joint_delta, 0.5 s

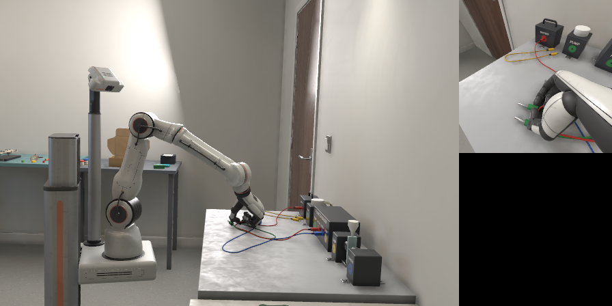R joints 22 6 114 24 66 -59, 539 -15 2, -27 46 -85, 96 15 -22, 0, tips 25 51 154, 26 80 156, 9 62 100, -14 57 89, -30 56 80. Torso joints 299. Base. Camera 13 -1872 507, 24 96 -11, 97 -24 3

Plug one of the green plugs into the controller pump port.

R500502500500502500500t501510495i502491495m500500493r499501493l500502494 B500500500
